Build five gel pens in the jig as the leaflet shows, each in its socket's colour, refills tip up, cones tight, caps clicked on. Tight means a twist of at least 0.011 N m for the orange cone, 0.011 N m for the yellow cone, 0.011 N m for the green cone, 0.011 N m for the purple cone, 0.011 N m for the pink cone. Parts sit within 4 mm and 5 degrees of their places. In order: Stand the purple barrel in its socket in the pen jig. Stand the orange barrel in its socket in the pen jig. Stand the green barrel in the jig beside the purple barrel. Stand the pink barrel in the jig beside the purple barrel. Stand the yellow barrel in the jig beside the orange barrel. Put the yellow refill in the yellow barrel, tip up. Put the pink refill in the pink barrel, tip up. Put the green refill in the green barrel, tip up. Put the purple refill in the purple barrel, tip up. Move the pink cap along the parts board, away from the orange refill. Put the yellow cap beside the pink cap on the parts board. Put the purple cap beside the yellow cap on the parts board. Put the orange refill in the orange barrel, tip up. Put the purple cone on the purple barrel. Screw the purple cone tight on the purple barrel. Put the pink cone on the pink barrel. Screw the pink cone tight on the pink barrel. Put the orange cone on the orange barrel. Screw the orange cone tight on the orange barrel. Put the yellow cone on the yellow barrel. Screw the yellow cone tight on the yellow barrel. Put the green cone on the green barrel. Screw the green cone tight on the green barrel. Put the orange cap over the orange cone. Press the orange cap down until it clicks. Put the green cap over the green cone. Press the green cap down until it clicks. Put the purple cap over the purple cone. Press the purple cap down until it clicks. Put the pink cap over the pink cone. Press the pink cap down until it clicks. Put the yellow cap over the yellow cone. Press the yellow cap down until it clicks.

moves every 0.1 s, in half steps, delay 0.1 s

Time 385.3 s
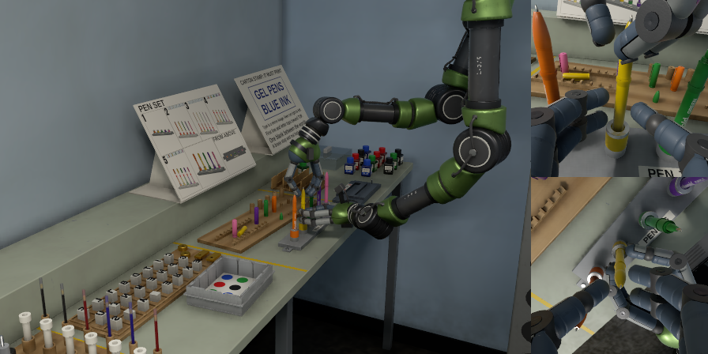C517 R529643656500600500593500536017t500482645i512517647m488516646e630586677 L531660656412517544544500590019t500519646i512482647m488482646e623591577

R457468589498508515500 L563498540
R441494614499510520500 L552500566
R440532618501508516500 L529502573499502499500
R446572604502504509500 L499500564
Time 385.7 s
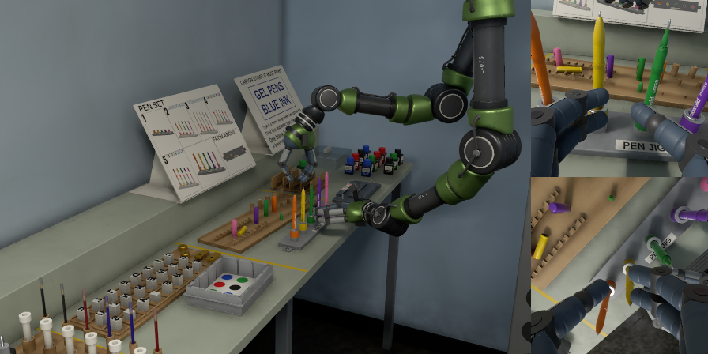C517 R523636667493600499594507532017t500482645i512517647m488517646e629586681 L542659659412517544544500590019t500519646i512482647m488482646e624590572

R460604575503500497500 L475500544
R477620543502496485500 L462498529
R489612518502496482500 L468498518500500500500
R498590504501498486500
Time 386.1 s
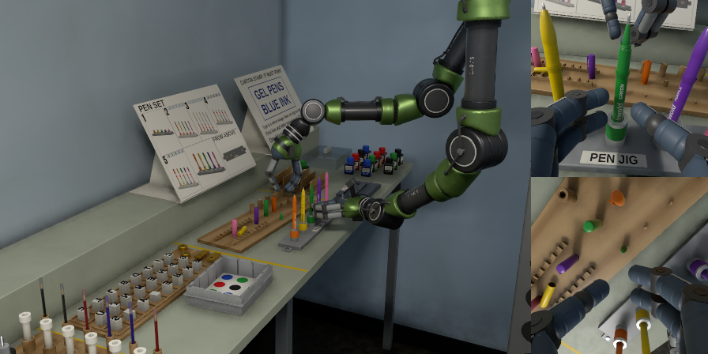C517 R514651682493600500595507531017t500482645i512517647m488517646e621582685 L540660669412518544545500589019t500519646i512482647m488482646e619591577

R503560500502498493500 L494500503
R506530500500500497500
hold
L503498500
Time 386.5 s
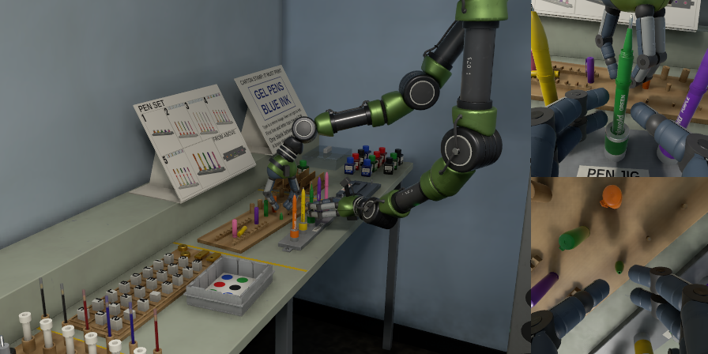C517 R514663683500600500594500533017t500482645i512517647m488517646e612577685 L537660670412518544545500589019t500519646i512482647m488482646e618591579

hold
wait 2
R501498499
R500498497
hold
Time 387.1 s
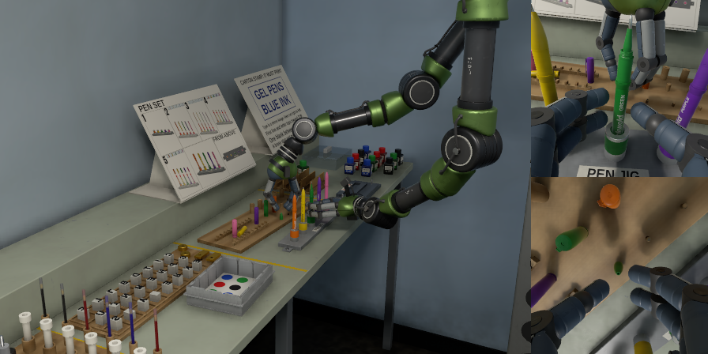C517 R514663683500600500595500532017t500482645i512517647m488517646e612577685 L537660670412518544545500589019t500519646i512482647m488482646e618591579

hold
R501498499
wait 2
R503512503500498500500
R503526506
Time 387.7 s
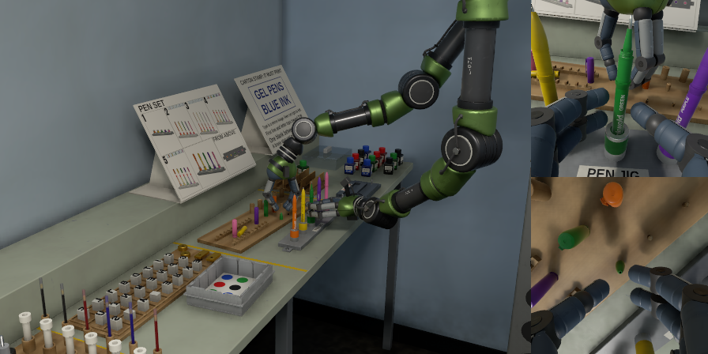C517 R514663682500600500595500532017t500482645i512517647m488517646e612577685 L537660670412518544545500589019t500519646i512482647m488482646e618591579

R503536506
R503534503
R503524500
hold
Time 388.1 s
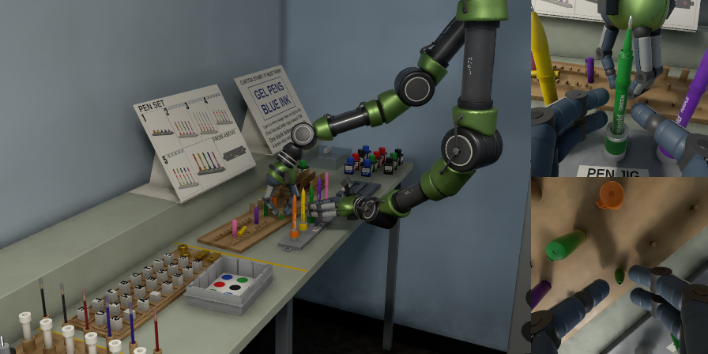C517 R514669683500600500594500533017t500482645i512517647m488517646e608574685 L537660670412518544545500589019t500519646i512482647m488482646e618591579

hold
hold
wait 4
R503496500
hold
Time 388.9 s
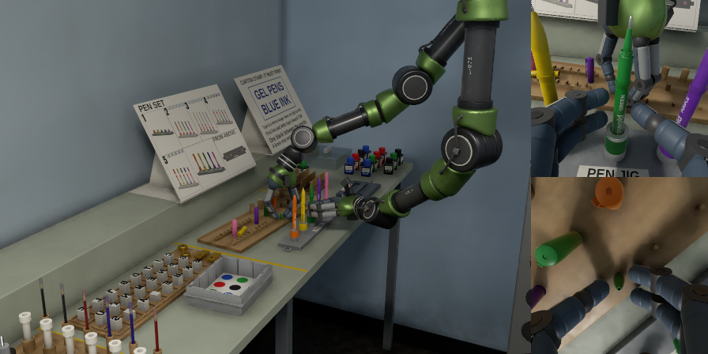C517 R514670683500600500594500533017t500482645i512517647m488517646e607574685 L537660670412518544545500589019t500519646i512482647m488482646e618591579

hold
hold
Rt500503500i500495499m500496500 Lt500495500i500504500m500504500
Rt500504500i500494499 Li500505500
Rt500504500i500494500m500496500 Lt500495500m500504500
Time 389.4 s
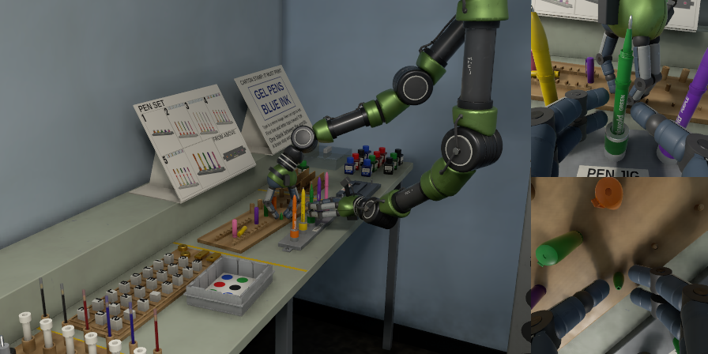C517 R514670683500600500594500533017t500483645i512516647m488516646e607574685 L537660670412518544545500589018t500518646i512483647m488483646e618591579

R503498500t500504500i500495500m500495500 Lt500495500i500505500m500504500
Rt500504500i500496500 Lt500495500i500505500m500504500
Rt500504500i500495500m500495500 Lt500495500i500505500m500504500
Rt500504500i500495500m500495500 Lt500498499i500501499m500501500
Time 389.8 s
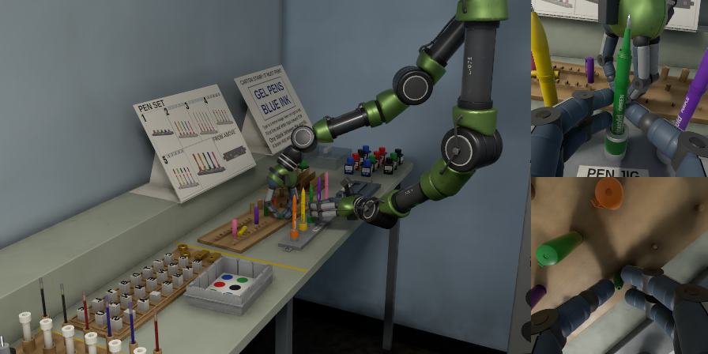C517 R514670683500600500594500533006t500487645i512510647m488511646e607574685 L537660670412518544545500589008t500513646i512488647m488487647e618591579

Rt500499500i500499500m500495500 Lt500497498i500502498m500501499
Rt500501500i500499500m500499500
Rt500503499i500498499
hold
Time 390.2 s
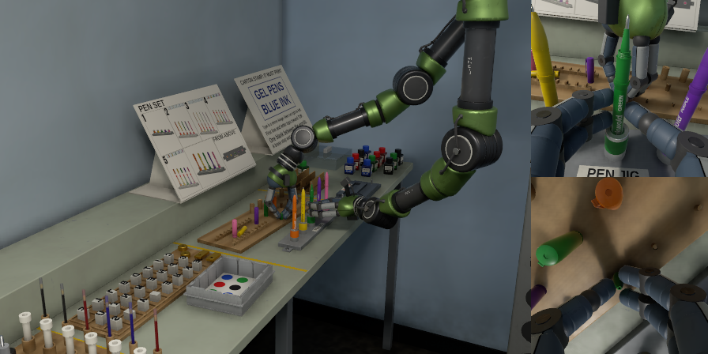C517 R514670683500600500594500533002t500488646i512508647m488506647e607574686 L537660670412518544545500589007t500512646i512488646m488487646e618591579

Ri500497499m500500499
R503496500
R503484500
R503468500
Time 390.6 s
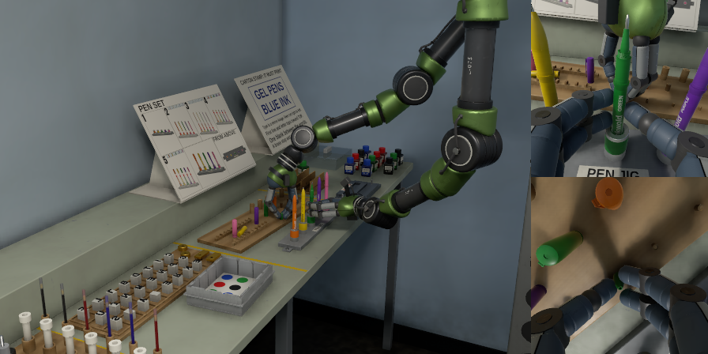C517 R514670683500600500594500533001t500489646i512508647m488507646e607574685 L537660670412518544545500589007t500512645i512488646m488487646e618591579

R503456500
R503450500503496503500
R504444499514482512500
R504438496527464521500
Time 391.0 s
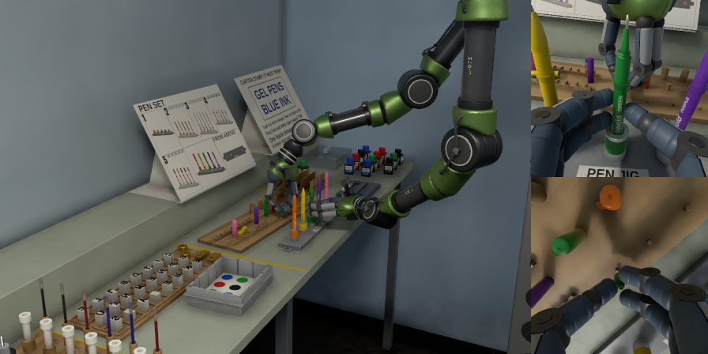C517 R514664683500600500594500534001t500490645i512508647m488507646e612577685 L537660670412518544545500589007t500512645i512488646m488487646e618591579

R507434493548438532500
R509434495566418537500
R510436493582404539500
R509438495589398538500
